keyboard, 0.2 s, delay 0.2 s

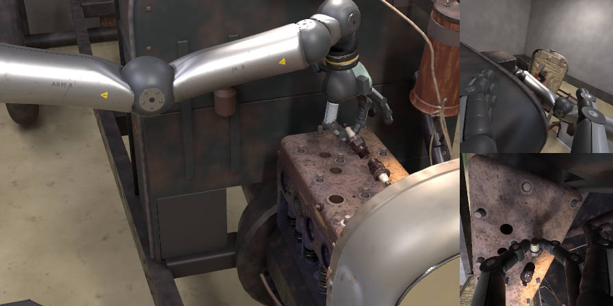R 221 689 1166, 17 98 2, 80 -15 58, 10, tips 0 -18 144, 23 78 145, 0 10 146, -23 77 145. L -156 298 1313, 73 11 -68, -66 -16 -73, 126, tips 0 76 145, 23 -74 147, 0 -74 147, -23 -74 147. Camera 782, -1 53 85, 100 1 0

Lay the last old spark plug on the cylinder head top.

R> f7 w3 i1 x10
